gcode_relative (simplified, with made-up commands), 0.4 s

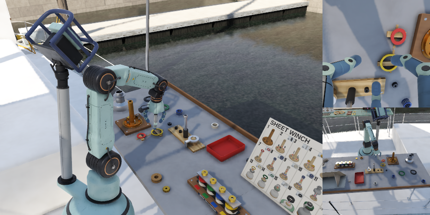R 343 18 129, 2 17 -99, 75 65 12, 59, tips 0 -38 147, 33 19 146, -33 19 147. Base. Camera -633 -838 941, 67 56 -49, 61 -79 -5

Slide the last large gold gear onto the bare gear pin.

G91 G1 X-63.8 Y-77.7 Z-23.1 A4.2 B-0.6 C3.5 S59.6
